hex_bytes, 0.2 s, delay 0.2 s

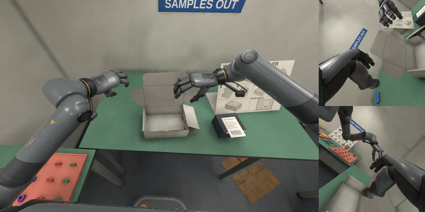R 108 389 370, -50 86 -3, -86 -51 -4, 67, tips 17 5 124, 27 89 125, 6 89 125, -16 89 121. L -172 375 407, 5 83 56, -73 41 -55, 46, tips 17 -15 124, 26 -78 125, 6 -78 125, -15 -79 121. Base. Head 3 50. Camera 648, 0 77 64, 100 0 0

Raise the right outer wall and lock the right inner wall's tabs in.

80C6FD99A8008008004AF8008008008008008008008008008008008009EE7BD969803717A49861800800800800800800800800800800800800800800800800800
